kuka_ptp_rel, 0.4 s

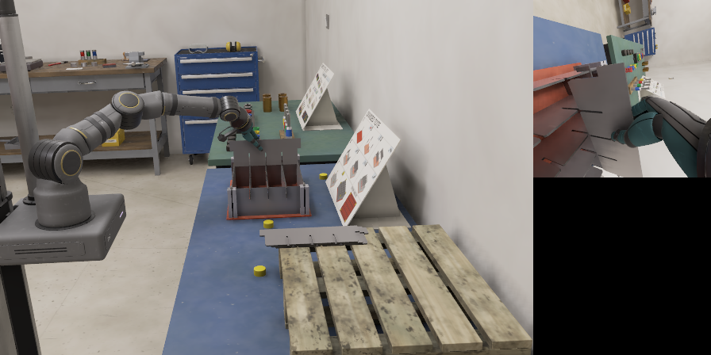R joints -60 68 -55 52 -89 -43 76, 585 440 942, 56 3 -83, -1 100 2, 0, tips 13 35 105, 20 46 105, 6 46 106. Torso joints 532. Base. Camera 543 -1364 1444, 3 95 -32, 100 -5 -3

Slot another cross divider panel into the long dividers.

PTP_REL {A1 0.26, A2 1.90, A3 1.96, A4 0.88, A5 2.48, A6 2.24, A7 -3.39}
SET_thumb({thumb_x 0.0, thumb_y -1.1, thumb_z 1.0})
SET_middle({middle_x 0.1, middle_y -1.1, middle_z 0.3})
